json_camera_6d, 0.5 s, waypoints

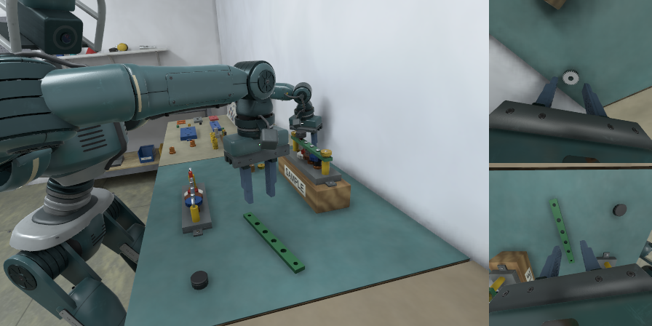R 30 58 519, 8 92 38, -90 23 -37, 37. L 241 -63 1024, 20 85 48, -74 -20 65, 48. Base. Camera 384, -8 -92 -37
{"right": {"position": [0.030, 0.058, 0.519], "rotation": [0.424, 0.312, -0.850, -0.902, 0.230, -0.365], "gripper": 0.037}, "left": {"position": [0.241, -0.063, 1.024], "rotation": [-0.648, 0.485, -0.588, -0.735, -0.198, 0.648], "gripper": 0.048}, "base": [0.000, 0.000, 0.000]}

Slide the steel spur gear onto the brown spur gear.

{"right": {"position": [0.040, 0.068, 0.508], "rotation": [0.428, 0.305, -0.851, -0.900, 0.233, -0.369], "gripper": 0.037}, "left": {"position": [0.241, -0.064, 1.024], "rotation": [-0.648, 0.484, -0.588, -0.736, -0.198, 0.648], "gripper": 0.048}, "base": [0.000, 0.000, 0.000]}
